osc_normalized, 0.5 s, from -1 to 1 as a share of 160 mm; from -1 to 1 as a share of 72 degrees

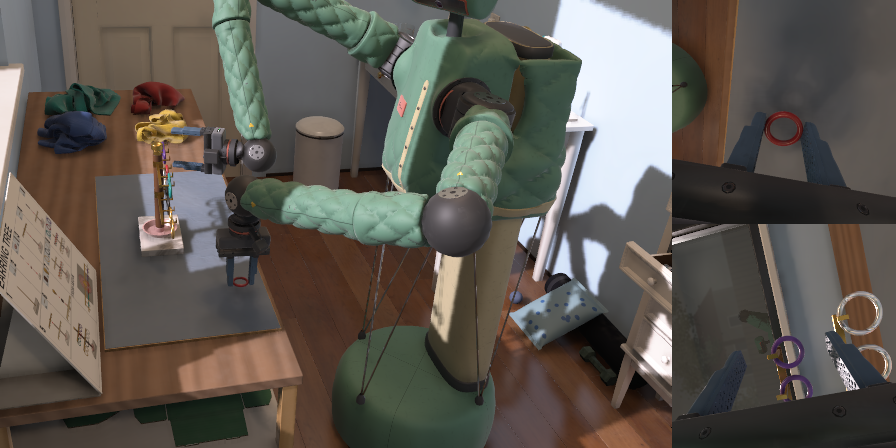R 743 -75 200, 93 -37 -2, -2 0 -100, 80. L 653 312 45, 4 0 -100, 100 -1 4, 37. Base. Camera 933 1677 973, -30 -82 -49, -95 30 8

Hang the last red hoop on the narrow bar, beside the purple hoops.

[-0.158, -0.040, -0.016, 0.088, 0.249, 0.057, -0.53, 0.104, -0.390, 0.254, -0.005, -0.264, -0.006, 0.51, 0.000, 0.000, 0.000]
